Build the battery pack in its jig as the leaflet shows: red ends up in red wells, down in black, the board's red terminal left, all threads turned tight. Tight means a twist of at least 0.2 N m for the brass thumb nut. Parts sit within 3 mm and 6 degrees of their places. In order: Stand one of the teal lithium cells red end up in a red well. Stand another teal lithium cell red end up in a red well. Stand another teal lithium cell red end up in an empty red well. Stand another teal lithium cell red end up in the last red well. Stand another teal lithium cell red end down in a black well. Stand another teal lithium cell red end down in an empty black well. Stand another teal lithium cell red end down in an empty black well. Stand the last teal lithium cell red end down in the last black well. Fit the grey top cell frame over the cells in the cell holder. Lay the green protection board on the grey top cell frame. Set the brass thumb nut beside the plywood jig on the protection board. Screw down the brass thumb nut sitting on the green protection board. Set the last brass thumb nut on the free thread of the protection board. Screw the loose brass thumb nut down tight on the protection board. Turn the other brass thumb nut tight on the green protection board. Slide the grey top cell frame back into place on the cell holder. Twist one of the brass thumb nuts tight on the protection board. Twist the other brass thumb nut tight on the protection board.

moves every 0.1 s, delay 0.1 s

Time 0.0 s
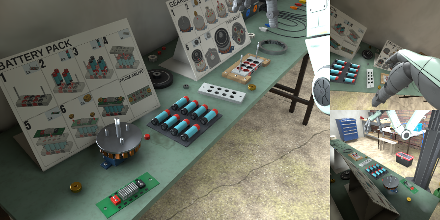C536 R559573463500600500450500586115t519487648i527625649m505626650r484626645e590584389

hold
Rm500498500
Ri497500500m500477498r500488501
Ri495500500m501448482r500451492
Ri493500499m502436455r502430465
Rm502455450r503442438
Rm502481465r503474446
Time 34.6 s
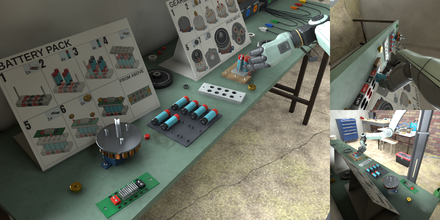C536 R577642521436556552437500422009t520537649i521577651m508554578r486551569e624588433

Rr500499506
Rt499500500m500497506r500499507
Rm500498506r500499506
Ri499499499m500500503r500499505
Rm500500503
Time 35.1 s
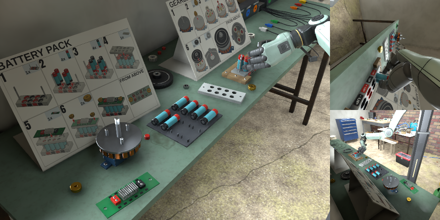C536 R577642521436556552437500422011t520535649i521579651m508551584r487549576e624588433

R500498499m500500503
R500489500r500500501
R500480500m499501502
R500472500499501500500m499501502
R499468499497502500500
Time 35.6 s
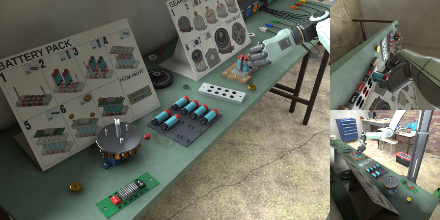C536 R577637521436557552437500422011t519535649i520578650m508552588r487548580e624588432

R495469496493504500500
R490473492490507500500
R484480486487508500500m500500501
R478488480486509500500
R475496477486510500500
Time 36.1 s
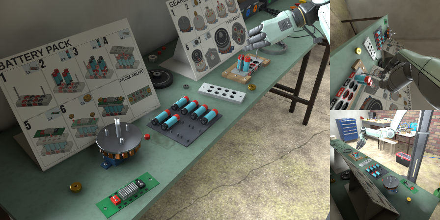C536 R574622517442565549429490430011t519535649i520578650m508552589r487549580e623590427

R476500478486510500500
R476501478485510500500
R477501479485510500500
R478502479485510500500
R478501480485509500500
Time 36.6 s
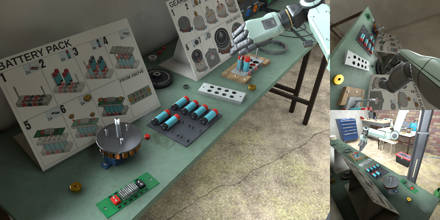C536 R561622504452579539417474451011t519535649i520578650m508552590r487549580e619594416

R478501480486509500500
R479502481486510500500
R479502481485510500500
R479501481485510500500
R479501481485510500500
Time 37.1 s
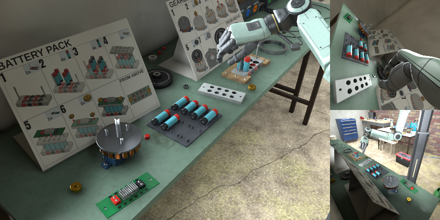C536 R549624492460589523409465477011t519535649i520578650m508552590r487549580e617596408

R480501482486510499500
R480502481486510499500
R479502481485510500500
R479502481485510500500
R480502481486510500500
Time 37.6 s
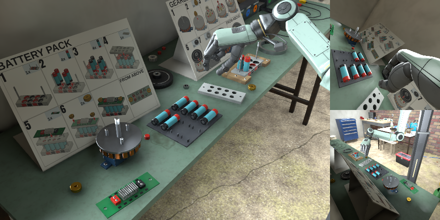C536 R537625481465593504407464505011t519535649i520578650m508552590r487549580e616596403

R479502481486510500500
R479502481485510500500
R479502480485510500500
R478503480486510500500
R478504479486510499500
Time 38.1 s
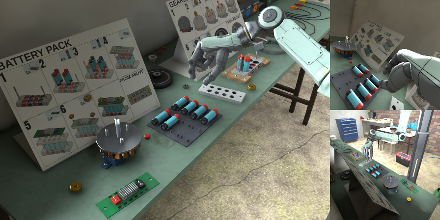C536 R527626470465593486409470530011t519535649i520578650m508552590r487549580e616597399

R478506479485510499500
R479511480486510500500
R481516481487509500500
R486517484488508500500
R490517488490507500500
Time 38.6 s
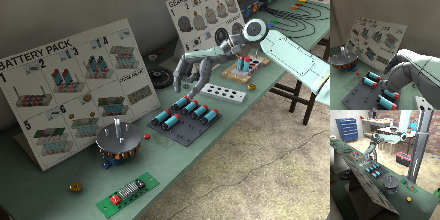C536 R514631457462586467418485555011t519535649i520578650m508552590r487549580e616597396

R493516493493505500500
R495513495495504500500
R498507497
hold
hold
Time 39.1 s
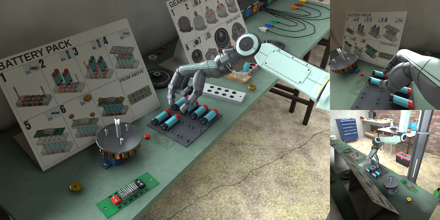C536 R510638452459582459423493564011t519535649i520578650m508552590r487549580e616597395

hold
hold
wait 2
R497508497
R494516493
R494518492
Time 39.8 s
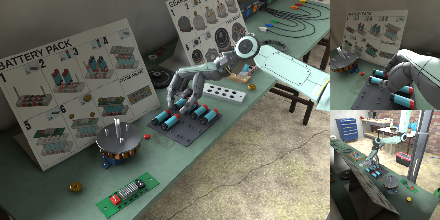C536 R509641451459582460423493564011t519535649i520578650m508552590r487549580e616597395

R495517493
R495514494
R496511495
R498506497
hold
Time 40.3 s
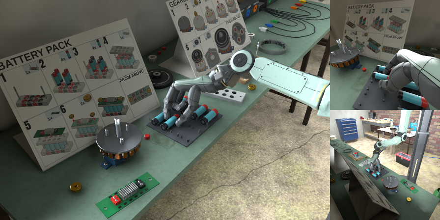C536 R506649448459582460423493564011t519535649i520578650m508552590r487549580e616597395

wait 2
Rt500503500i500498500
Rt500504500i500496500
Rt500504500
Rt500504500i500501500
R500500500t500504500
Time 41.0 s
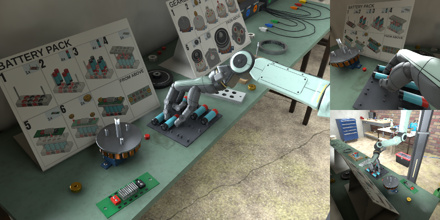C536 R506649448459582460423493564006t520539649i521576650m508552590r487549580e616597395

Rt500499500i500499500
Rt500502499i501493499m500500499r500500499
Rt500505498i501491498m500499496r500500496
Rt500505499i501494499
Rt500505499m500500496r500500496
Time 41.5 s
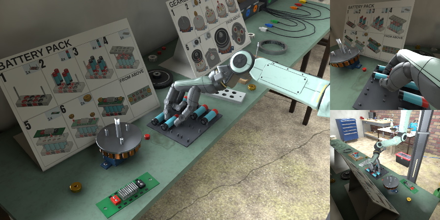C536 R506649448459582460423493564005t520540648i521575650m508552587r487549577e616597395

Rm500500496r500500497
Ri500494498m500500496r500500497
Rt500505498m500500496r500501497
R500495500t500507498i501492498m500500496r500501497
R500485500m500500496r500501497
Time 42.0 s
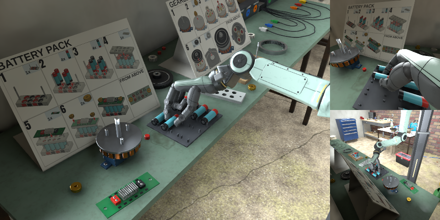C536 R506649448459582460423493564004t520540648i521575650m508552581r487549572e616597395

R502474502502499499500m500501497r500501497
R505468506506499496500t501508498m500501498
R512469515509499493500t501509498i501491498m500501498r500501498
R521475525512498492500t502510497i502490497m500501498r500501499
R527481532513498491500t502511497i502489497
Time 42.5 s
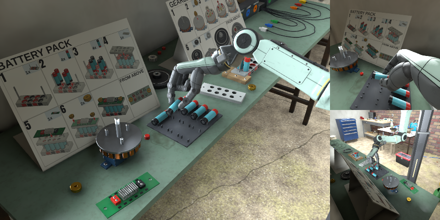C536 R510634453466588468422492562005t519540648i521575650m508553577r486551568e617597395

R529486535514498490500t502513496i502488496
R530489536515498489500
R529489536515498489500
R528490534515498489500
R528491533515498489500
